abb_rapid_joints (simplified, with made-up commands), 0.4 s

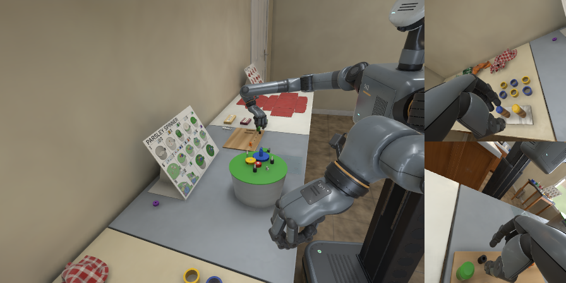R joints 40 65 -37 63 103 -109 -129, 487 -476 60, 0 -1 -100, -67 74 0, 15, tips 17 25 123, 25 68 125, 6 44 75, -13 41 66. L joints 97 125 -101 100 -80 52 -173, 475 519 289, -1 -1 -100, -97 -25 1, 23, tips 16 -27 124, 25 -67 125, 6 -67 125, -13 -40 66. Torso joints 692. Base. Camera 565 835 662, 15 -87 -47, -99 -13 -7
T_ROB_R: MoveAbsJ [39.8,65.0,-37.2,63.1,102.6,-109.4,-128.6], v10, fine, tool0;
T_ROB_R: g_MoveTo 14.5;
T_ROB_R: Set_thumb [16.8,25.0,123.3];
T_ROB_R: Set_index [25.4,68.0,124.8];
T_ROB_R: Set_middle [5.6,44.1,75.3];
T_ROB_R: Set_ring [-13.1,40.5,66.3];
T_ROB_L: MoveAbsJ [96.6,125.5,-100.6,100.0,-79.6,52.2,-172.6], v10, fine, tool0;
T_ROB_L: g_MoveTo 23.3;
T_ROB_L: Set_thumb [16.5,-27.1,123.9];
T_ROB_L: Set_index [25.3,-67.0,124.8];
T_ROB_L: Set_middle [5.6,-66.9,124.7];
T_ROB_L: Set_ring [-13.1,-40.5,66.4];
Set_torso [692.1];
Set_base [0.0,0.0,0.0];

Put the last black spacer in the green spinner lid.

T_ROB_R: MoveAbsJ [39.7,62.1,-38.3,59.1,100.2,-107.6,-131.3], v80, fine, tool0;
T_ROB_R: g_MoveTo 14.6;
T_ROB_R: Set_thumb [16.8,25.6,123.7];
T_ROB_R: Set_index [25.3,68.1,124.8];
T_ROB_R: Set_middle [5.6,44.1,75.2];
T_ROB_R: Set_ring [-13.2,40.6,65.6];
T_ROB_L: MoveAbsJ [96.6,125.6,-100.6,100.1,-79.5,52.2,-172.6], v10, fine, tool0;
T_ROB_L: Set_thumb [16.6,-27.0,123.9];
T_ROB_L: Set_index [24.9,-67.1,124.8];
T_ROB_L: Set_middle [5.6,-67.0,124.7];
T_ROB_L: Set_ring [-13.3,-40.5,65.6];
